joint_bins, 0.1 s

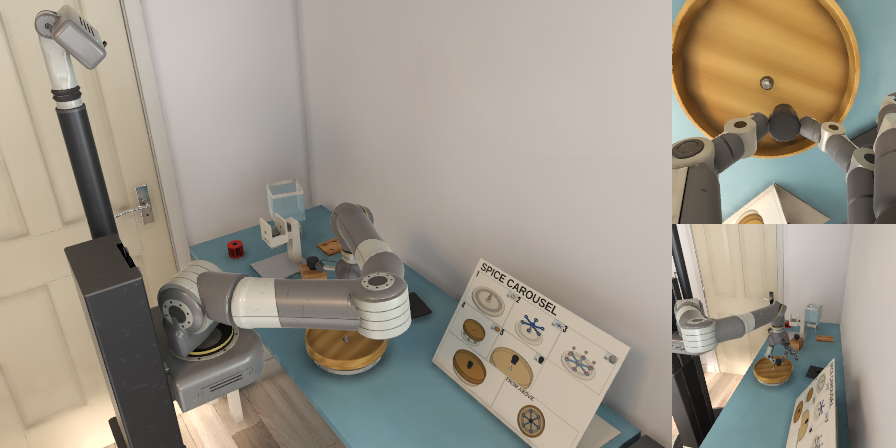R joints 54 84 88 126 125 -101 -118, 483 68 112, 1 1 -100, 76 65 1, 27, tips 0 -26 176, 30 101 174, 0 24 178, -30 96 176. Torso joints 845. Camera -187 -1024 1073, 44 76 -47, 85 -52 -5

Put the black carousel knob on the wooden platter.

129 132 129 133 127 124 114 21 128 128 128 128 128 128 128 128 128 128 128 128 128
